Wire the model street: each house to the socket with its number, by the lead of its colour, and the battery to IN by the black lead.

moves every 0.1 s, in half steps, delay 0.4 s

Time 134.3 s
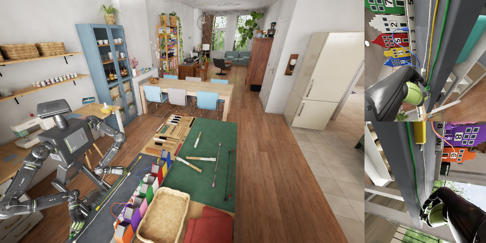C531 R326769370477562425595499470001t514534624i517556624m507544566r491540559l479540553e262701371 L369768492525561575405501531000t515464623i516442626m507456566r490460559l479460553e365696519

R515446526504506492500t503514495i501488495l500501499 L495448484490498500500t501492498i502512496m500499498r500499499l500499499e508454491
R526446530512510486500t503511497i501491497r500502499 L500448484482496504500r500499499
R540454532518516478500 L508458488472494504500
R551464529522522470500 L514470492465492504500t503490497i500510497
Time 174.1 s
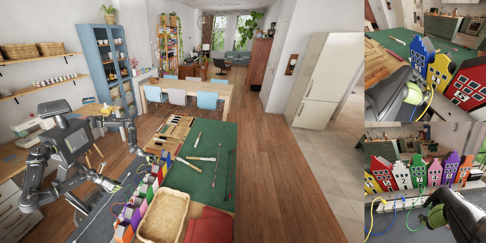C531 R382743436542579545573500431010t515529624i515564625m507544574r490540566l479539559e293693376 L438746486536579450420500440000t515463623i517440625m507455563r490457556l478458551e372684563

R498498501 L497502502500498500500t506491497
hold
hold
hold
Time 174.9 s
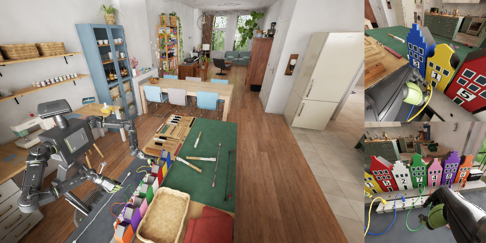C531 R382743436542579545573500431010t515529624i515564625m507544574r490540566l479539559e293693376 L439753486537579451420500440001t517463624i516440624m507455563r490457556l478458551e372689560

L500498503t500490497i501509498
hold
hold
Lt500490497i502512496
hold
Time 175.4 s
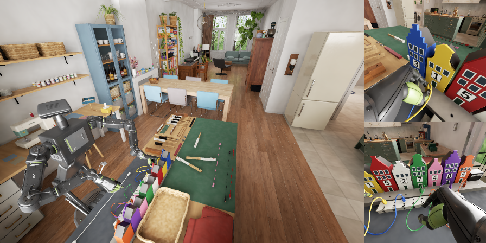C531 R382743436542579545573500431010t515529624i515564625m507544574r490540566l479539559e293693376 L439753486537579451420500440001t517463624i516440625m507455563r490457556l478458551e372689561

L497500500503500498500
L497502500505500496500
L496504498505500496500
L496502498505500496500
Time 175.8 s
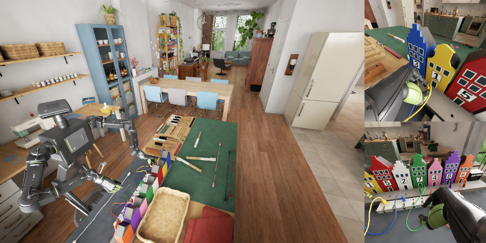C531 R382743436542579545573500431010t515529624i515564625m507544574r490540566l479539559e293693376 L439753486537579451420500440001t515463624i516440625m507455563r490457556l478458551e372689561

L497500500
L498498501502500499500
hold
hold
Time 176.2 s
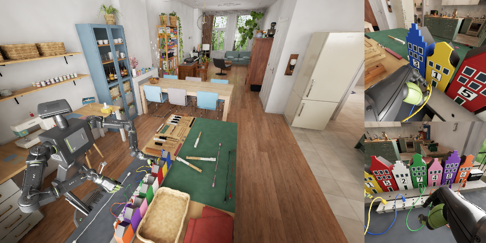C531 R382743436542579545573500431010t515529624i515564625m507544574r490540566l479539559e293693376 L439754486539579453420504440001t515463624i516440625m507455563r490457556l478458551e372690559

hold
L499498498t501488496i502512496
L498498497
L497500500
L498502501
L498506501e501498494
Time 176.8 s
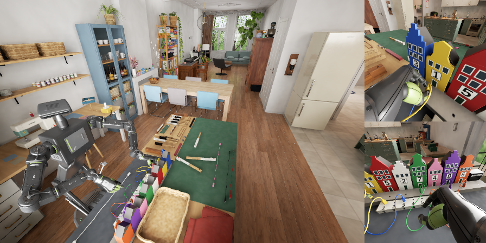C531 R382743436542579545573500431010t515529624i515564625m507544574r490540566l479539559e293693376 L439754486539580454420505440001t515463624i516440625m507455563r490457556l478458551e372690559

L498508501
L497510502
L494514502501500502500t502486495i503515495
R500498503 L494518502t502483493i503518493
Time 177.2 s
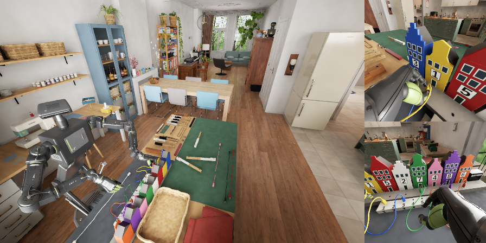C531 R382743436542579545573500431010t515529624i515564625m507544574r490540566l479539559e293693376 L439754486539580454420505440000t515463624i516440625m507455563r490457556l478458551e372690558

L497520502t502480492i503520492
L497520502t502478491i503523490
Lt502476489i504525488
Lt501474488i503527487
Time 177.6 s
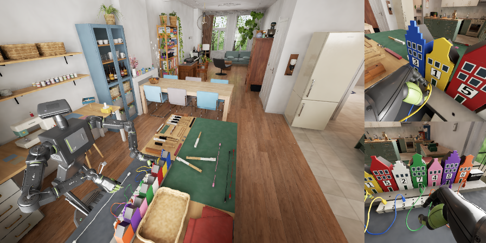C531 R382743436542579545573500431010t515529624i515564625m507544574r490540566l479539559e293693376 L439755486539580454420505440000t516463624i516440625m507455563r490457556l478458551e372690558

hold
L496508501i504526488
L498502501
L498502501
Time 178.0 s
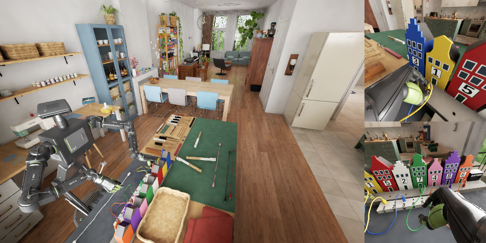C531 R382743436542579545573500431010t515529624i515564625m507544574r490540566l479539559e293693376 L439756486540579454420506440000t517462623i518440625m507455563r490457556l478458551e372691557

hold
hold
Lt502477490i504524489m500500501r500501501l500500501
Lt501489496i502513495m499500502r500502503l500500503
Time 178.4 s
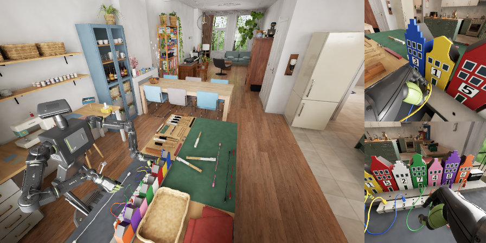C531 R382743436542579545573500431010t515529624i515564625m507544574r490540566l479539559e293693376 L439756486539580454420505440000t516462623i516441625m507455563r490457556l478458551e372691557

Lt500503500i499500499m499501507r500501505l501502506
Lt499508501i498496500r500501505l501502507
Lt499509501i498496501
L498500501t499507501i498496501m500500502r500500502l501501503
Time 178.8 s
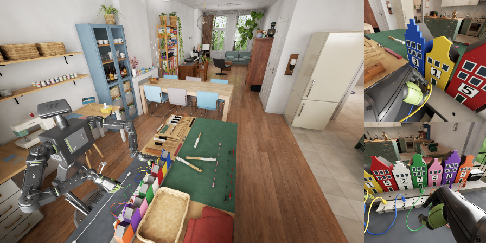C531 R382743436542579545573500431010t515529624i515564625m507544574r490540566l479539559e293693376 L439756486539580454420505440000t516462623i518440625m507455563r490457556l478458551e372691557

Lt500502500i499499500m500500502r500500502
Lm500500502r500500502
Lm500500502r500500502
Lm500500502
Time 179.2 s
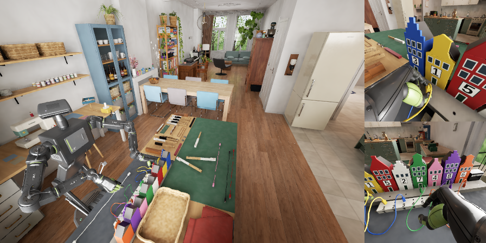C531 R382743436542579545573500431010t515529624i515564625m507544574r490540566l479539559e293693376 L439757486539580454420505440009t515470624i515436626m506456570r490459562l478460558e372691557

L500494503m500500502r500501501
L501486502m500500502r500501501
L501478502
L500474500r500500501
L500478500
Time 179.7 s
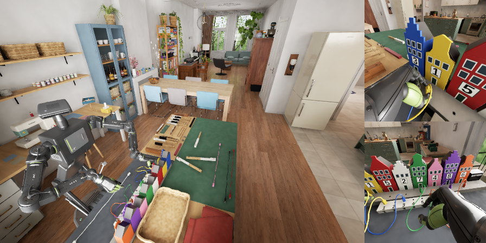C531 R382743436542579545573500431010t515529624i515564625m507544574r490540566l479539559e293693376 L439757486539580454420505440010t515471624i515435625m506457572r490459565l479461559e372691557

L500486500
hold
hold
hold
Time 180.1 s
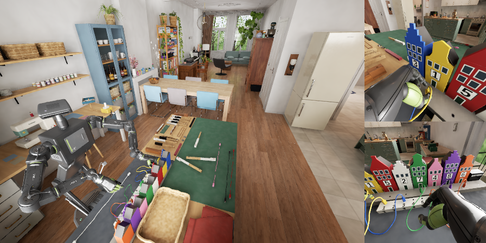C531 R382743436542579545573500431010t515529624i515564625m507544574r490540566l479539559e293693376 L439753486539580455420505440010t515471624i515435625m506457574r490460566l479461559e372689558

L497498500t500496500i501505500
L494496499
Lt500496500i500505500
Lt500496500i500505500
L498500501i500505500e500498497
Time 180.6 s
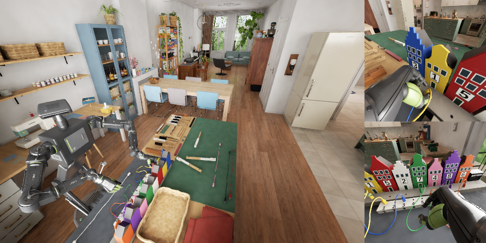C531 R382743436542579545573500431010t515529624i515564625m507544574r490540566l479539559e293693376 L439752486539580454420505440010t515471624i515435625m506457574r490460566l479461559e372689558

L498504501t500496500i501505500e501498494
L500504503t500496500i501505500e500500497
L501504507t500496500i501505499e500502500
Lt500498500i500502500
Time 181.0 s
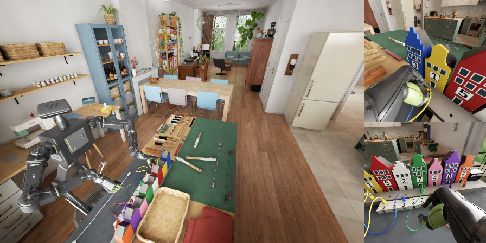C531 R382743436542579545573500431010t515529624i515564625m507544574r490540566l479539559e293693376 L439752485539580454420505440002t515466624i516441626m506457574r490460566l479461559e372689558

Lt500496498i501505498m500500499r500500499
L498502501t500492497i501509497m500500497r500500497l500500498
Li501509497
Lm500500497r500500497l501500497
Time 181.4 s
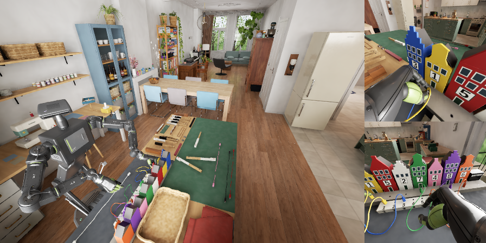C531 R382743436542579545573500431010t515529624i515564625m507544574r490540566l479539559e293693376 L439752486539580454420505440000t516463625i517447626m506457574r490460566l479461559e372688558

Lm500500497r500500497
Lm500500497l501499497
Lm500500497r500500497
Lt500490497i502510496m500500497l500499498
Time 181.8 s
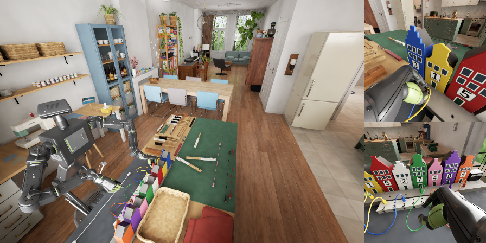C531 R382743436542579545573500431010t515529624i515564625m507544574r490540566l479539559e293693376 L439752486539580454420505440000t516463624i516448626m506457572r490460564l479461558e372688558

L497506502t501483494i503516493r499499498
L496510501t502479492i504520491m500499498r499499498l500499498
L494514502m500499498
L494522502m500499498r500499498l500499498
L494528505m500499498
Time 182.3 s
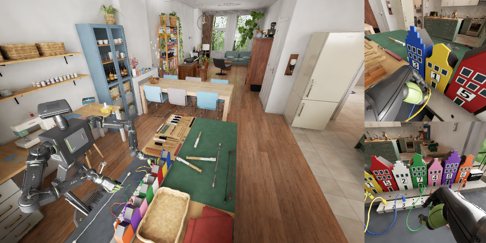C531 R382743436542579545573500431010t515529624i515564625m507544574r490540566l479539559e293693376 L439752486539580454420505440000t516463624i517448626m506456566r491460559l479460554e372688558

L492534506l500499499
L493538508r500499499
R501500502 L493542508
hold
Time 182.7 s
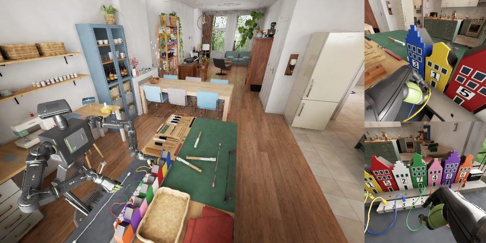C531 R382743436542579545573500431010t515529624i515564625m507544574r490540566l479539559e293693376 L439753485540579454420505440000t516462624i517449625m506455564r490458557l479459552e372689558

L492534503
L493520501
L496506501
L497496500e502492496
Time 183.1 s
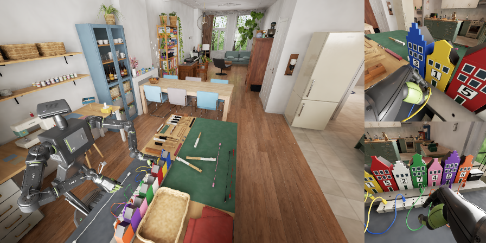C531 R382743436542579545573500431010t515529624i515564625m507544574r490540566l479539559e293693376 L439754486541579454420506440000t518463624i517449625m506455563r490457556l478458551e372691558

L498490501e503488498
L498490501
hold
hold
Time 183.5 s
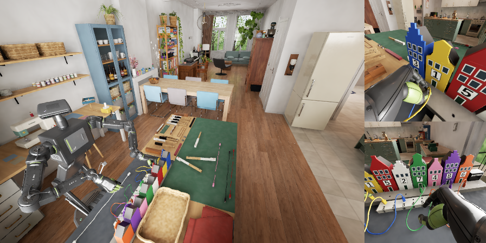C531 R382743436542579545573500431010t515529624i515564625m507544574r490540566l479539559e293693376 L439754486539580454420505440000t517463624i517449625m506455563r490457556l478458551e372690558

hold
Lt500487495i502512495
Rt500499500i500501500 Lt500491497i502509497
Lt500495498i501503498m500501502r500500502l500501501
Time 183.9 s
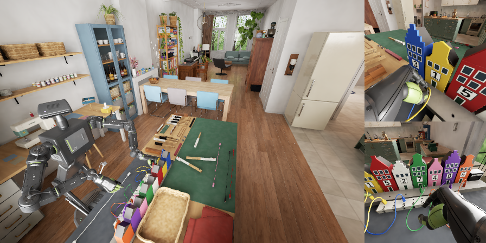C531 R382743436542579545573500431010t515529624i515564625m507544574r490540566l479539559e293693376 L439754486539580454420505440000t516462624i517449625m506455563r490457556l478458551e372689558

Lt499504500i499494500m500502507r500501504l501501502
Lt500509500i498487500m500500508r500501506l501502507
Lt500510500i498487500m500500504r500501504
Lm500500502
Lt500503500m500500502r500500502l500501502
Li500499500
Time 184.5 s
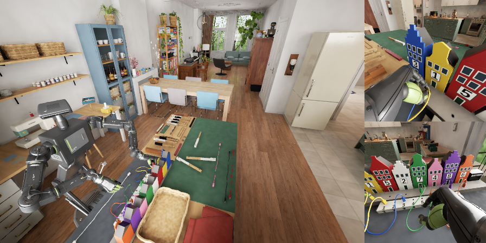C531 R382743436542579545573500431011t515528624i515565625m507544574r490540566l479539559e293693376 L439753486539580454420505440000t515463624i517447625m506456566r490458558l478459552e372689558

Lm500500502r500500502l500500501
Lr500500502l500500501
L495494504
L490484510m500501501r500501501
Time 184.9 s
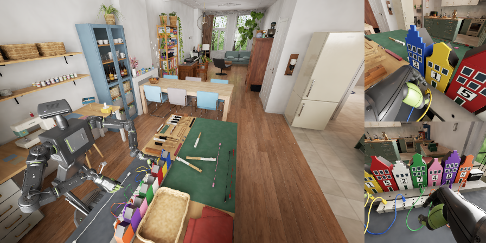C531 R382743436542579545573500431011t515528624i515565625m507544574r490540566l479539559e293693376 L439753486539580454420505440011t515472624i515434625m506456572r490459563l479461559e372688558

R498496501 L485472517r500501501
R498492501 L475458527m500500501
R496488498498500501500 L467446536502502499500
R489484489492498503500 L457446536508504501500e494462548
R480484475485496510500 L450452530517508502500e498456530
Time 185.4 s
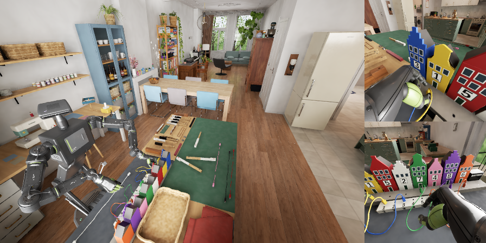C531 R382743436542579545573500431011t515528624i515565625m507544574r490540566l479539559e293693376 L438751487539580454420505440011t515472624i515434625m506457574r490459566l479461560e372688560

R471490454477494516500 L446468515529514505500
R460496437468492520500 L443484499539518507500
R453500428461490525500e478458485 L441496483547522508500
R448504421457490529500e475462484 L441506478552524507500
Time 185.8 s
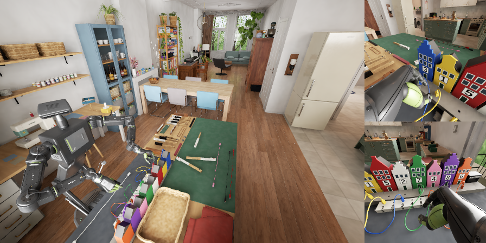C531 R381741434540581542573499432011t515528624i515565625m507544574r490540566l479539559e293692375 L430741494538582457419507442011t515472624i515434625m507456574r490460566l479461560e371682569

R447506417454490529500e474470487 L440510476553524509500
R445508418454490529500e476472489 L440510476553524509500
R447506420457490529500 L440510476553526509500
R448508421457490529500 L440512476553526509500
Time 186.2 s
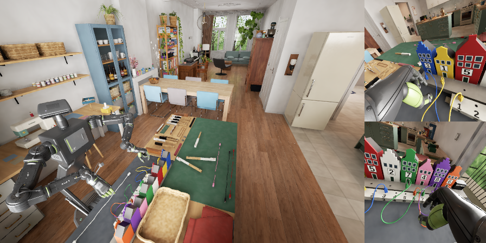C531 R372741419524595521578494438011t515528624i515565625m507544574r490540566l479539559e288684371 L418738494528594479411517458011t515472624i515434625m507456574r490460566l479461560e372675567

R445510421454490529500 L440512476552524507500
R447510420454490529500 L439512477552524507500
R447510420454490529500 L439512477553524509500e486494412
R445510421454490529500e482496496 L440514479553524509500
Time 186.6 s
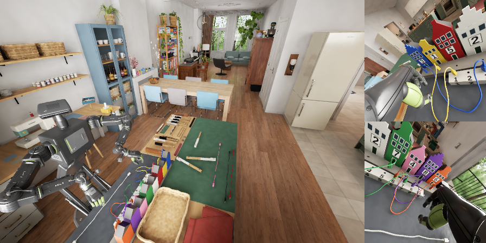C531 R360743400503599490584492447011t515528624i515565625m507544574r490540566l479539559e282678369 L405741489520597513404522484011t515472624i515434625m507456574r490460566l479461560e374671552

R446512423455490528500e482494496 L440514479552524507500
R450514424457490526500 L441518480549524507500
R455526436463492524500e492504499 L449528484542520508500e475540436
R462534449469494519500e497514500 L460538488533516507500e477558455
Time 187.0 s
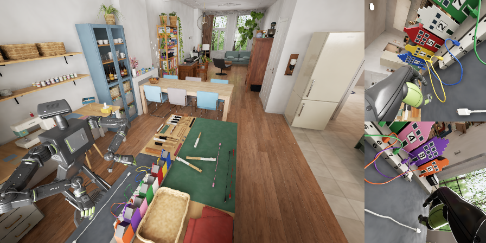C531 R348746380486589456590493457011t515528624i515565625m507544574r490540566l479539559e277677367 L392744485519586546402517510011t515472624i515434625m507456574r490460566l479461560e373670534

R477540467480496513500 L474544493522512503500e483564475
R486544483488498507500 L485544497511506501500e486558486
R496534495494498502500 L493536501504502502500e492548499
R498524501 L497526502e495534504
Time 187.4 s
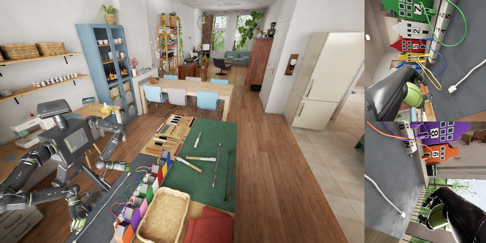C531 R338750363475568431594498465011t515528624i515565625m507544574r490540566l479539559e273677367 L381748481524567570404504529011t515472624i515434625m507456574r490460566l479461560e368673517

R500510503 L500512503
hold
hold
hold
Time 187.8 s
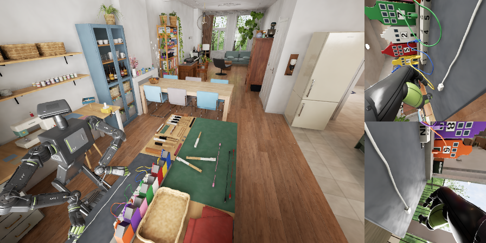C531 R335758359474561425594500467011t515528624i515565625m507544574r490540566l479539559e275681367 L378757480526561575406499533011t515472624i515434625m507456574r490460566l479461560e365686514

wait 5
R497506505 L498508504
R493516508 L501518507e497526505
R492526509 L503528508e495540509
R493532508 L503534508500498500500e492546512
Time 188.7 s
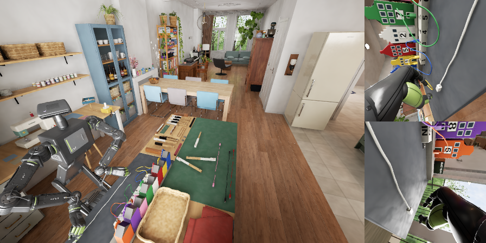C531 R335759359474562426594500467011t515528624i515565625m507544574r490540566l479539559e276682368 L378758480526562574406500533011t515472624i515434625m507456574r490460566l479461560e365688514

R495532507 L501532507e491540507
R497526505 L499524506e492530506
R498516504 L498516501e494524505
R500508503 L498510501e494518502
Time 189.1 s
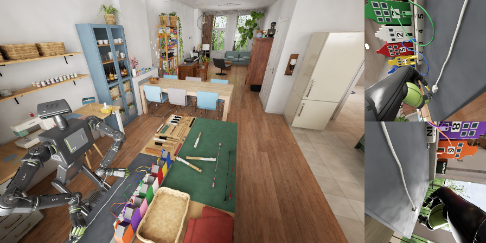C531 R334764360474561426594500466011t515528624i515565625m507544574r490540566l479539559e277683368 L378763481526562575405500533011t515472624i515434625m507456574r490460566l479461560e364692515

Le497510502
R498500501 Lt500499500i500501500
Lt501494499i501506499m500500499r500500499l500500499
Lt502488497i502511497m500500497r500500497l501500497
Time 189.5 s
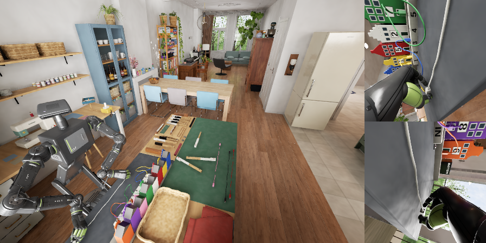C531 R334769361473561426594500466011t514528624i515565625m507544574r490540566l479539559e279686369 L379768481525561575405500532011t515472624i515434625m507456574r490460566l479461560e363699517

Lt501487496i502513496
Rt502500501 Lt501494499i501507498m500500497r500500497l501499497
Lt500505502i500498501m500500497r500500497l501500497
Rt503501501 Lt500507502i500496502m500500497l500499498
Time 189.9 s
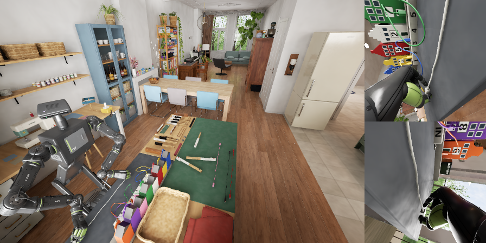C531 R334769361474561426594500466011t514528624i515565625m507544574r490540566l479539559e280687369 L379768481525561575405500532007t515469624i515436625m507456574r490460565l478461559e362700518

Lt500505501i499496501m500500499r500499500l499500500
Lm500500502r499499502l500500502
Rt504500500 Lr499500503l500500503
Rt502508499i500496500 Lt501494499i501504499r500500502
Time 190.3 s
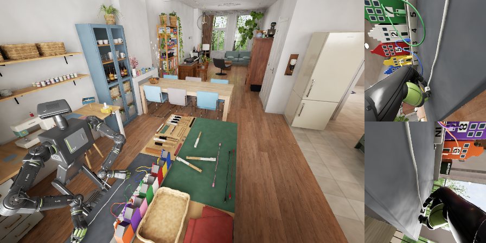C531 R334769361473561426594500466011t514528625i515565625m507544574r490540566l479539559e280687369 L379768481525561575405500532003t515467624i516440624m507456570r491460561l479461555e362700518

Lt502485496i502512497m500500499r500500499l500500499
Ri500495500 Lt503477492i504521492m500500497r500500497l500500498
Rt501504500i501495500 Lt502478491i504523490l501499498
Ri501494500 Li504523490m500500497r500500497l501499498
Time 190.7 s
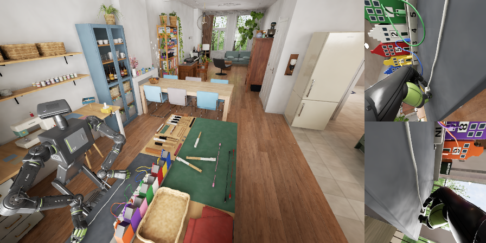C531 R334769361473561426594500466011t514529625i515565625m507544574r490540566l479539559e280687369 L378768481525561575405500532007t515470624i515438624m507456571r490460563l479460557e362700517

Rt502508498i502490497 Lm500500497l501499498
Rt502518493i503481492m500500497r500500497l500500497 Lt504480492m500500497r500499497l500500498
Rt503522491i504477490l501500497 Lm500500497l500500498
Rt503522490i504476490m500500497r500500497
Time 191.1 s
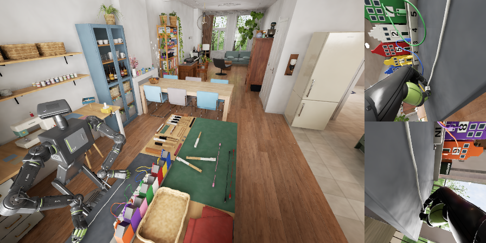C531 R334769361474561426594500467002t514535625i515562626m507544574r490540566l479539559e280687369 L379767481526561575405501532000t515463623i518441624m507456568r490459561l479460555e362700518

Rt504523490i505475489m500500497r500500497l501501498 Lm500499498r500499498l500499498
Ri504474489m500500497l501500498
Ri502474488m500500497r500500497l500500498
Rt505523490m500500497r500500497l500500498
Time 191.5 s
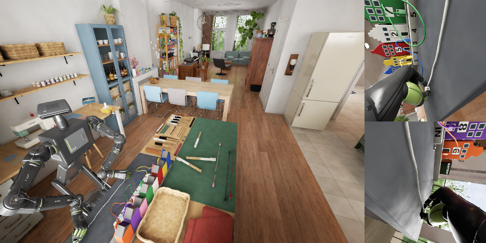C531 R334769361474561426594500467000t514538624i515560625m507544571r490540563l479539557e280687369 L379768481526561575405500532000t514463623i516441624m507456564r490459558l479459553e362700517

Rm500500497l500500498
Rm500500497r500501497l500501498
R498498504 L497498502
R499488508m500501498l500501499 L496488498
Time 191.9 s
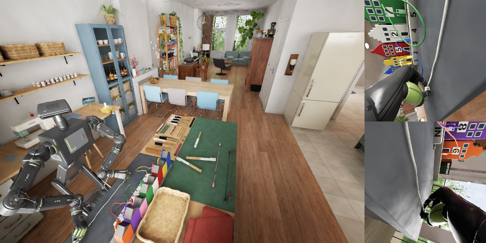C531 R334769361474561425594499466000t514538624i516560625m507544568r490540560l479540554e280687369 L379768481526561575405500532000t514463623i516441624m507455563r490458556l478458551e362700517

R501474514m500501498r499501499l500501499 L497474492497500500500e501500502
R505456519503500498500t504517493i502480492 L494456487496498498500t504486495i502516494r499499499e503490498
R508448527506500495500t504509497i501488496r500501499l500501499 L497448487493494498500t504494498i501509497e507472492
R512448534514504492500r500502499 L506446485483490495500e511458491
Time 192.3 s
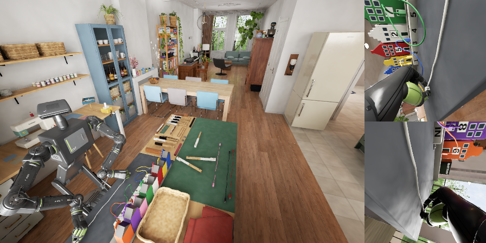C531 R334769361474561426594500466000t514538624i517560625m507544564r490541557l479541552e280687369 L378768481525561575405500532000t514463623i516441624m507455563r490458556l478458551e362700518

R518456539523506487500i502489496 L516454485474484493500t501493498e513460500
R521468542531508481500t501511496 L525466490464478490500t500491498e514470512
R522476544535508477500 L531474494457474488500e515482522
R524482543537508476500 L532476495454472488500
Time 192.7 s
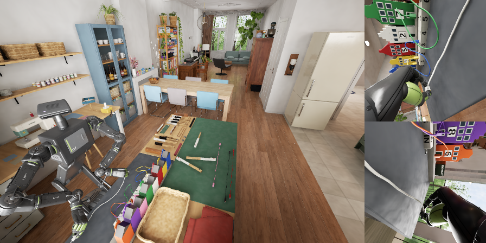C531 R336761365475565428594499466000t515537624i516560625m507545563r490542556l478542551e278684368 L378759478524565572404503529001t517464623i516441624m507455563r490457556l478458551e363697517

R524484543539508475500 L533478497454472488500
R522486544539510475500 L533480497454472488500
R521486542540510476500 L532480498453472486500
R522486544540508476500 L532480498453472486500
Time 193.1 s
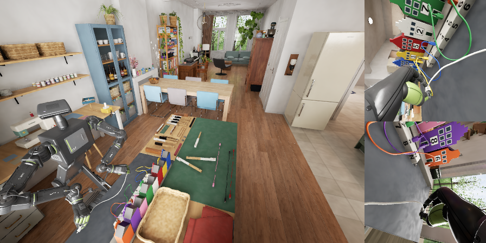C531 R341755375482583447591494460001t515537624i516560625m507545563r490543555l478542551e275680367 L384753475519581556402516510001t517465624i516441624m507455563r489457556l478458551e367691520

R522486544539508475500 L532482498453472486500
R521488542539510475500e483496498 L532482498453472489500e505508529
R522488541539510475500e486496498 L532482498453472489500e504508528
R524488543539508475500 L532482498453472486500e501512524
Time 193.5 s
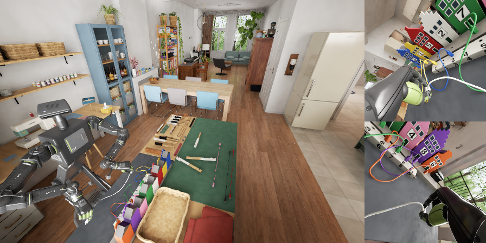C531 R346753385495597475587492451001t515537624i516560625m507545563r490543555l478542551e270679366 L391749473520594529405525482001t516465624i516441624m507455563r489457556l478458551e369692527

R522490544539508475500 L532484498453472486500t500490497i502510497
R519490544539510475500 L530484496453474486500
R521490542539510475500 L530486496454474488500
R521492542537508476500 L531486494456474489500
